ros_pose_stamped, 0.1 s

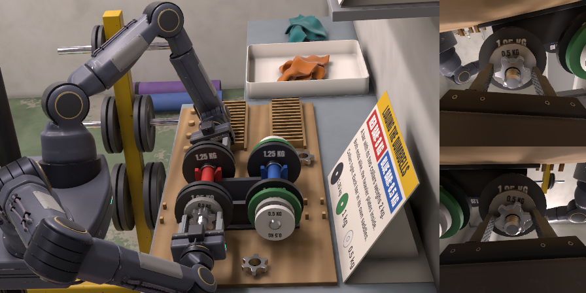R 429 -130 934, 0 100 0, -100 0 -8, 67. L 428 145 934, 0 -100 0, 96 0 28, 67. Base. Camera 607 -1432 1853, -8 87 -49, 100 6 -7
right_pose: {position: {x: 0.4289, y: -0.1299, z: 0.9339}, orientation: {x: -0.519, y: 0.479, z: 0.482, w: 0.519}}
right_gripper: {position: 0.0671}
left_pose: {position: {x: 0.4280, y: 0.1446, z: 0.9342}, orientation: {x: 0.564, y: 0.426, z: -0.425, w: 0.565}}
left_gripper: {position: 0.0671}
base: {forward: 0.0000, left: 0.0000, turn_left: 0.000}

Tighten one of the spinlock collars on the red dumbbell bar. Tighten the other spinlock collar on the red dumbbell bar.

right_pose: {position: {x: 0.4296, y: -0.1302, z: 0.9336}, orientation: {x: -0.618, y: 0.343, z: 0.345, w: 0.617}}
left_pose: {position: {x: 0.4280, y: 0.1435, z: 0.9342}, orientation: {x: 0.447, y: 0.549, z: -0.547, w: 0.446}}
base: {forward: -0.0001, left: 0.0000, turn_left: 0.000}
